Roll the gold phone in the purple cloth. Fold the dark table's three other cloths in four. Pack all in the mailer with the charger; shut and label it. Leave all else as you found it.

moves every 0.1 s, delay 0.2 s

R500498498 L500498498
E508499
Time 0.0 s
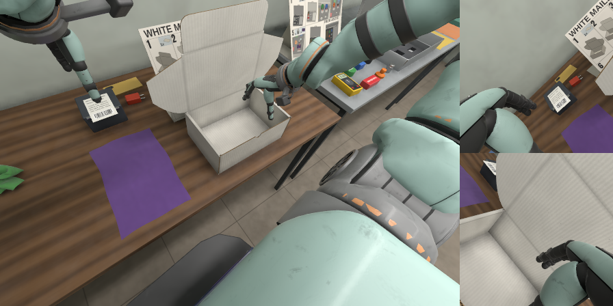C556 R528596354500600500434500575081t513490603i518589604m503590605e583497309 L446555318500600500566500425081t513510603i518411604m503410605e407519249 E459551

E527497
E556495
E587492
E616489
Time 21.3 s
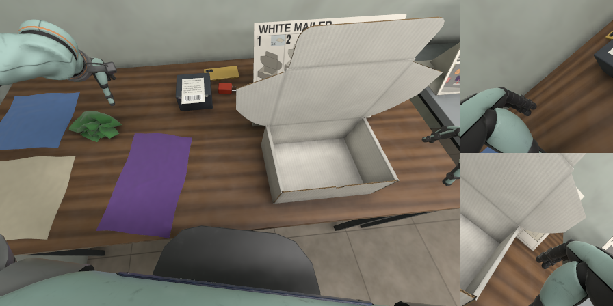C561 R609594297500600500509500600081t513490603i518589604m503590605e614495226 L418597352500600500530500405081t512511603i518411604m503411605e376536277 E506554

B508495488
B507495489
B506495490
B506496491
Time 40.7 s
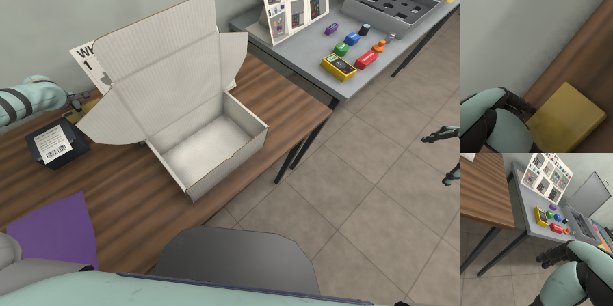C561 R609595297500600500509500600081t513490603i518589604m503590605e614495226 L363640369500600501559501419055t513507604i513415605m505463562e381561284 E506554

Li500499500
Lt500499500
hold
hold
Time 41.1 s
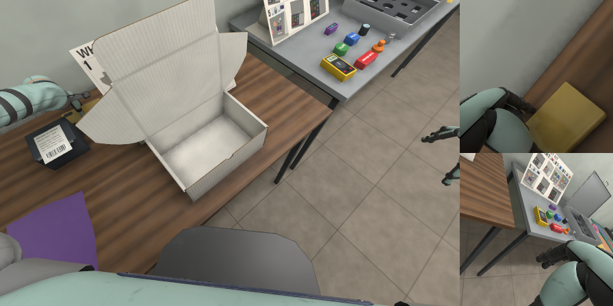C561 R609595297500600500509500600081t513490603i518589604m503590605e614495226 L363639369499600501559501419056t513508604i513415605m505463562e381561284 E506554

Lt500498501
hold
Lt500498501
hold
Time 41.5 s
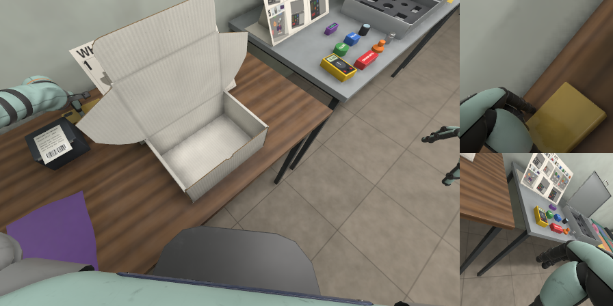C561 R609595297500600500509500600081t513490603i518589604m503590605e614495226 L363639369499600501559501419055t513507604i513415605m505463562e381561284 E506554

L500500499
Lt500498501
Li499500500
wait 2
Lt500495500i500505499
Lt500492496i500511492
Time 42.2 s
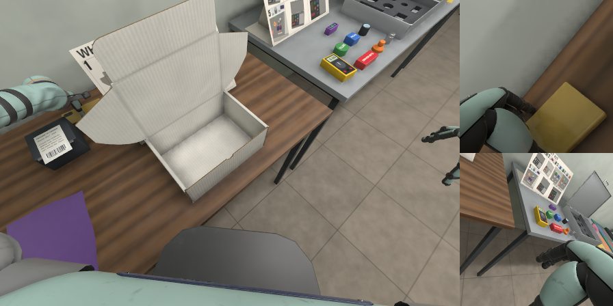C561 R609595297500600500509500600081t513490603i518589604m503590605e614495226 L363639369499600501559501419055t513507604i512415605m505463562e381561284 E506554

Lt500488491i500511490
L500501500t501488496i501505499
L500500500t501492502i501503504m500500498
Lt500494505i501509505m500500497
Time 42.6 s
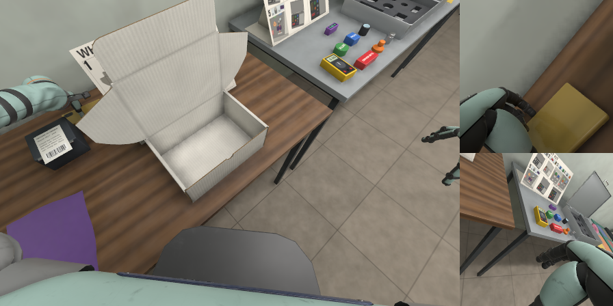C561 R609595297500600500509500600081t513490603i518589604m503590605e614495226 L363640369499600501559501419044t513499599i512422598m505463562e381562284 E506554

Li501511502
L501501498t500493498i501512497m500500497
L500502499m500500497
Lt501492498i500509498
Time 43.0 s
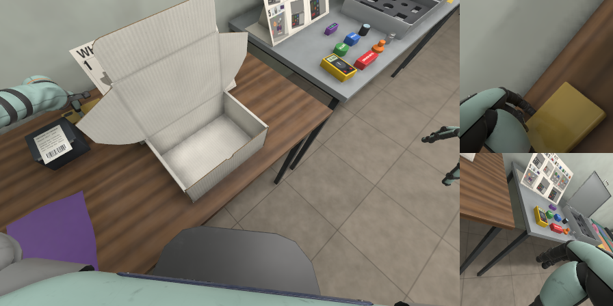C561 R609595297500600500509500600081t513490603i518589604m503590605e614495226 L363639369499600501559501419043t512499602i513423603m505463559e381561284 E506554

L500500499t501491499i500508499m500500497
hold
hold
Lt501493499m500500498
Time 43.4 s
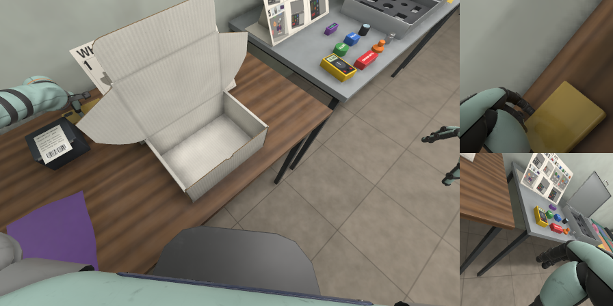C561 R609595297500600500509500600081t513490603i518589604m503590605e614495227 L363640369500600501559501419043t513498601i513422600m505463556e381562284 E506554

hold
hold
Lt500494499m500499498
hold
L500501500
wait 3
L499498500
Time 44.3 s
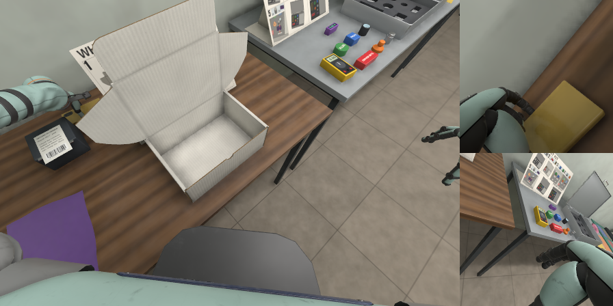C561 R609595297500600500509500600081t513490603i518589604m503590605e614495227 L363640369500600501559501419043t513497601i513422600m505462552e381562284 E506554

L499496500
L500494500
L500492499
L500491498
L501492498
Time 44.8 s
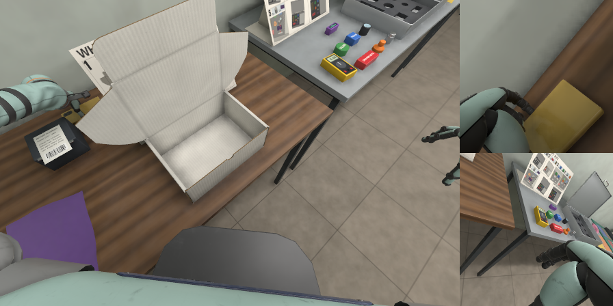C561 R609595297500600500509500600081t513490603i518589604m503590605e614495226 L363638369499600501559501419043t513497601i512421600m505462552e381561283 E506554

L501494499
hold
hold
hold
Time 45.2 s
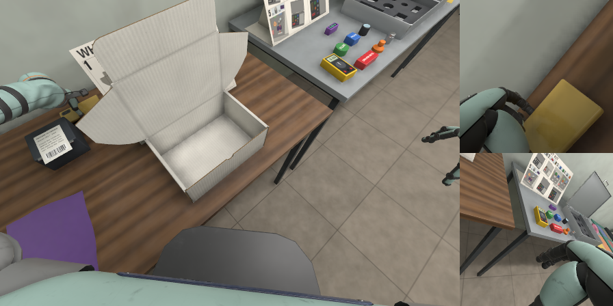C561 R609595297500600500509500600081t513490603i518589604m503590605e614495226 L363637369499600501559501419043t513497601i512421600m505462552e380560283 E506554

L500494498
L500490498
L500489498
L501490498
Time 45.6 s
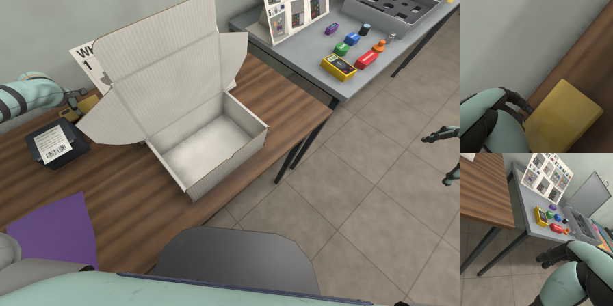C561 R609595297500600500509500600081t513490603i518589604m503590605e614495226 L363635369499600501559502419043t513497601i512421600m505462552e380559282 E506554

L500490499
L500490499
L500493499
hold
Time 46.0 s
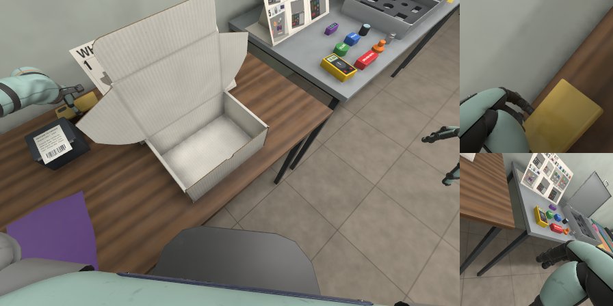C561 R609595297500600500509500600081t513490603i518589604m503590605e614495226 L363632369499600501559501419043t513497601i512421600m505462552e379556282 E506554

L501497499
hold
hold
L500495499
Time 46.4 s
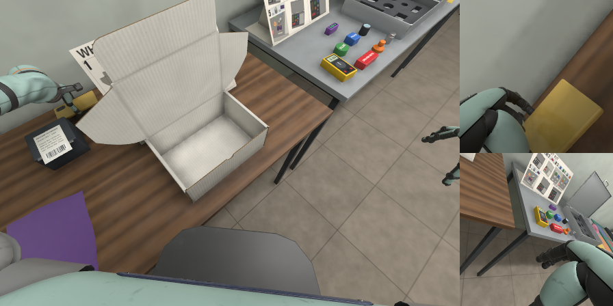C561 R609595297500600500509500600081t513490603i518589604m503590605e614495226 L363631369499600501559501419043t513497601i512421600m505462552e379556281 E506554

L500490499
L501483498
L501476498
L500471498
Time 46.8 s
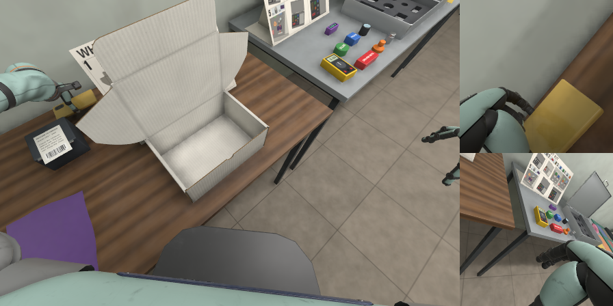C561 R609595297500600500509500600081t513490603i518589604m503590605e614495226 L363628369499600501559502419043t513497601i512421600m505462552e378554280 E506554

L500470497
L500476496
L499485494
L498491489t498494499
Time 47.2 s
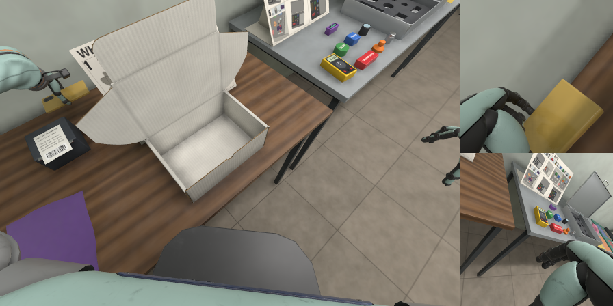C561 R609595297500600500509500600081t513490603i518589604m503590605e614495226 L363617368499600501559502419043t513497601i512421600m505462552e376548278 E506554

L496494483500501500500
L495494476
L494494471500501500500
L493495467
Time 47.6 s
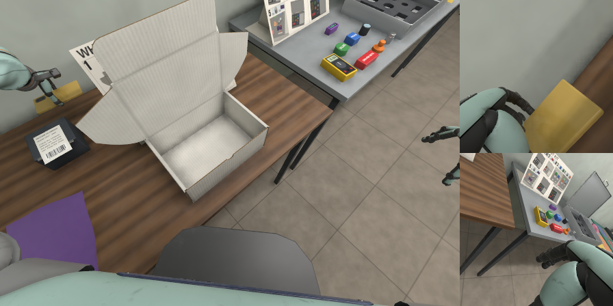C561 R609595297500600500509500600081t513490603i518589604m503590605e614495226 L361614361499600502558502419042t512497601i512421600m505462552e373543271 E506554

L493496464
L493496461
L493496459499501500500
L495497458
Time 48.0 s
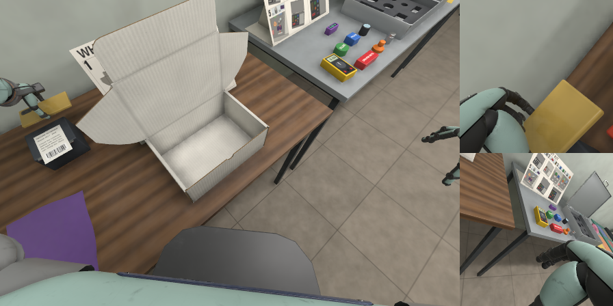C561 R609595297500600500509500600081t513490603i518589604m503590605e614495226 L358613344499600502557502418042t512497601i512421600m505462552e370534260 E506554

L496497458500501499500
L497497460
L498497462499501500500
L500498465
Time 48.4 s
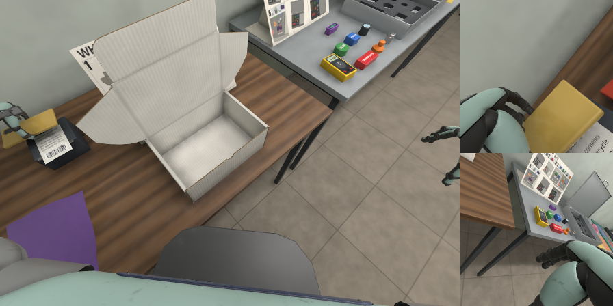C561 R609595297500600500509500600081t513490603i518589604m503590605e614495227 L356613328499600502556502417042t512497601i512421600m505462552e371523250 E506554

L503499467500501500500
L505499469
L507499469500501500500t501494500e504490484
L509500469
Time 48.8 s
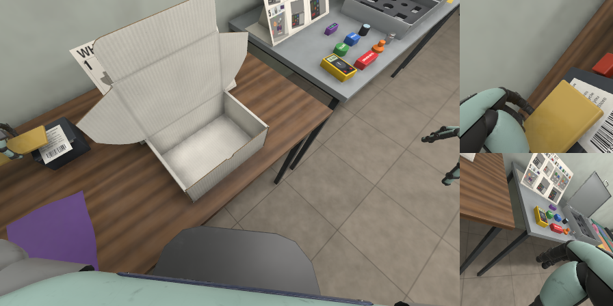C561 R609595298500600500509500600081t513490603i518589604m503590605e614495227 L357613314499600502555502417042t512497601i512421600m505462552e373515244 E506554

L511501468499501499500
L512503467499502500500
L513504467
L513504468500501500500
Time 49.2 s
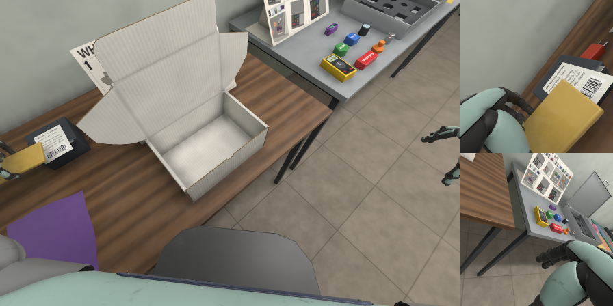C561 R609595298500600500509500600081t513490603i518589604m503590605e614496227 L362614300499600501553502415043t513497601i512422600m505462552e375512236 E506554

L513505468500501499500
L514506468
L515506469499501500500
L515507470500502500500
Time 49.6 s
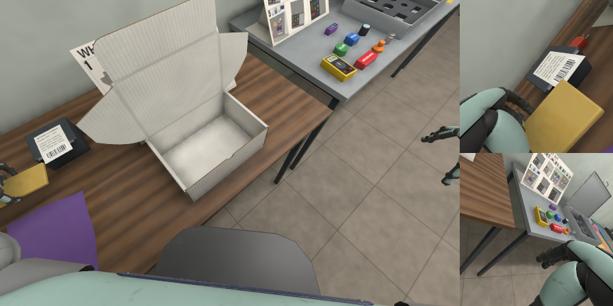C561 R609595298500600500509500600081t513490603i518589604m503590605e614496227 L368617286499600502552502415043t513497601i512422600m505462552e376511228 E506554

L514508471
L514508472
L514509474499501500500t499494499
L513510477
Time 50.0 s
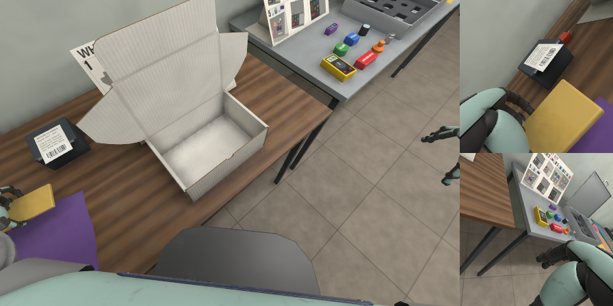C561 R609595298500600500509500600081t513490603i518589604m503590605e614496227 L374621274499600502551502414043t513497601i512422600m505462552e377513221 E506554

L512511479499501500500e496506502
L511515482e493510510
L509518485e488513526
L507518488e485514541
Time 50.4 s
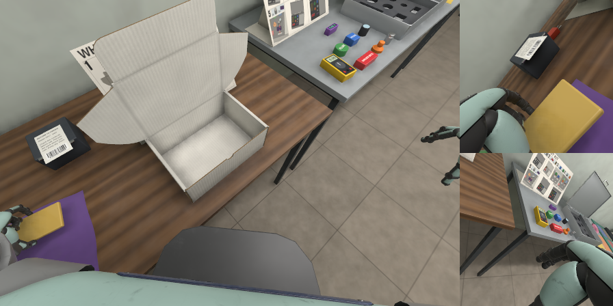C561 R609595298500600500509500600081t513490603i518589604m503590605e614495227 L380629264499600502550502413043t513497601i512422600m505462552e375516222 E506554

L506516491e487516543
L504511494e492514530
L503506496
hold
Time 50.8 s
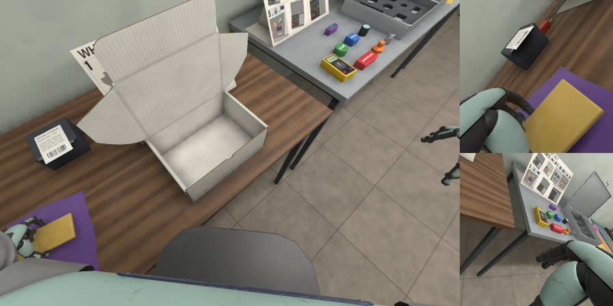C561 R609595298500600500509500600081t513490603i518589604m503590605e614496227 L382635261499600501549502413043t513497601i512422600m505462552e370523237 E506554

hold
hold
hold
L500499500
